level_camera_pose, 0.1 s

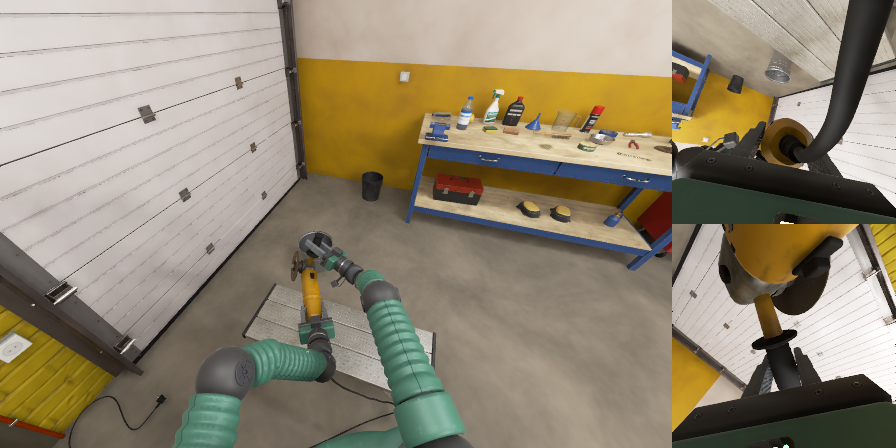R -97 714 722, -76 -15 63, -52 -43 -74, 35. L -85 831 495, -19 39 90, -98 1 -21, 61. Base. Head -29 40. Camera 1662, 0 65 76, 100 0 0
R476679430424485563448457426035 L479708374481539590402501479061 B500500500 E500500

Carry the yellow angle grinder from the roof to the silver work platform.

R476683430424485563448457427025 L479713373480539590402499479052
